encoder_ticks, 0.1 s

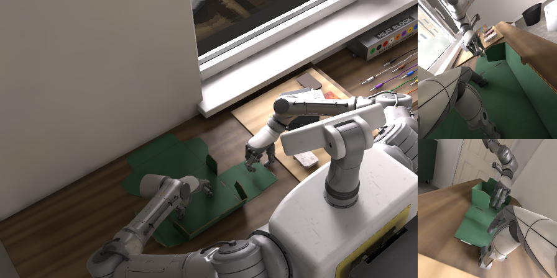R joints 32 49 -46 87 104 -57 -62, 557 -221 788, -10 22 -97, 17 97 20, 21, tips 15 23 123, 18 74 123, 7 47 80, -11 44 72. L joints 50 37 -74 93 76 -39 -25, 579 29 796, -1 -5 -100, -14 99 -5, 104, tips 8 13 132, 25 -111 135, 7 -112 136, -11 -44 71. Torso joints 799. Base. Camera -393 584 2383, 55 -36 -75, -62 -78 -8
2410,2605,1522,3042,3234,1404,1348,21,15,23,123,18,74,123,7,47,80,-11,44,72,2617,2468,1212,3110,2916,1600,1768,104,8,13,132,25,-111,135,7,-112,136,-11,-44,71,799,0,0,2048

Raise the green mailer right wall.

2413,2608,1526,3051,3241,1400,1358,6,16,29,123,17,74,124,7,47,80,-11,43,71,2613,2453,1204,3080,2930,1599,1751,94,9,6,133,26,-112,135,4,-112,137,-11,-43,70,797,0,0,2048
